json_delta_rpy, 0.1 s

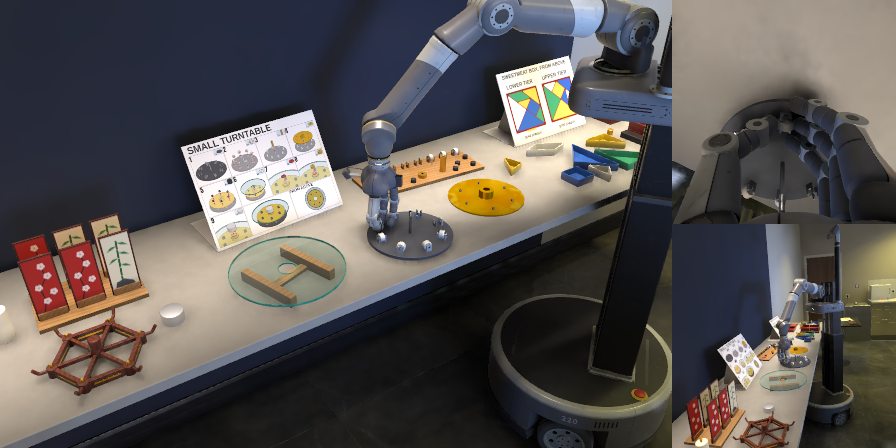R 600 377 38, 0 0 -100, 4 -100 0, 19, tips 0 -20 175, 30 15 176, 0 23 178, -30 13 177. Base. Camera 79 1804 972, 35 -77 -53, -92 -40 -4

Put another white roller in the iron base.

{"arm": {"grip": 0.12, "thumb": {"thumb_x": 0.0, "thumb_y": -3.2, "thumb_z": 1.0}, "index": {"index_x": 0.0, "index_y": 1.1, "index_z": -0.1}, "middle": {"middle_x": 0.0, "middle_y": 3.0, "middle_z": 1.0}, "ring": {"ring_x": 0.0, "ring_y": 1.3, "ring_z": 0.1}}}
